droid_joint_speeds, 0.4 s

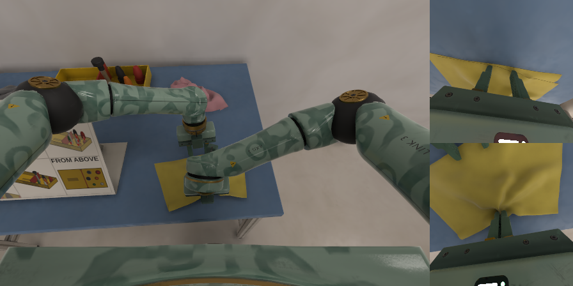R joints 73 6 -114 105 -152 89 81, 304 21 23, 15 0 -99, 6 -100 0, 2. L joints 77 11 -109 70 118 -81 -90, 430 52 19, -24 -4 -97, 16 -99 0, 39. Torso joints 420. Base. Head 0 57. Camera 110 0 593, 54 0 -84, 0 -100 0

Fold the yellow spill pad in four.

[0.00, 0.00, 0.00, 0.00, 0.00, 0.00, 0.00, 1.00, -0.02, 0.00, 0.00, -0.01, -0.02, 0.01, -0.01, 0.64, 0.000, 0.000, 0.000, 0.000, 0.00, 0.00]
